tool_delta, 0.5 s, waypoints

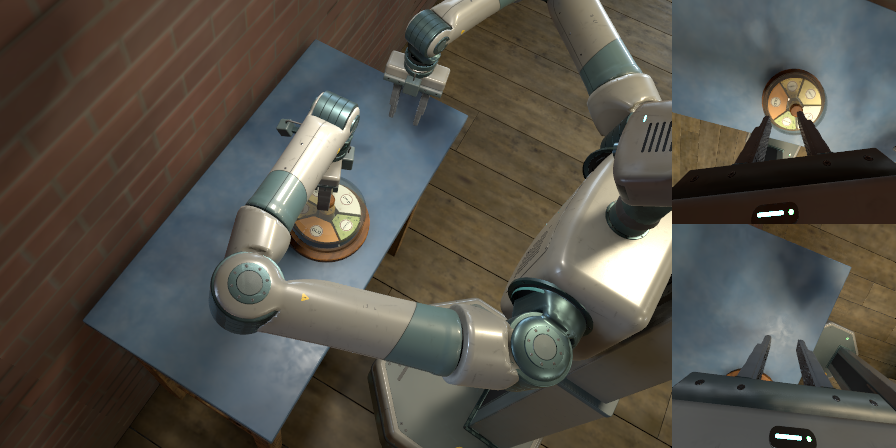R 241 1108 840, 0 100 0, 94 0 -34, 48. L 53 1062 598, -1 100 0, 9 0 100, 48. Camera 1255, 6 89 44, 100 -7 0

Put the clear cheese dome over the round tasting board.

R499500500500500500500 L518441477499500500542
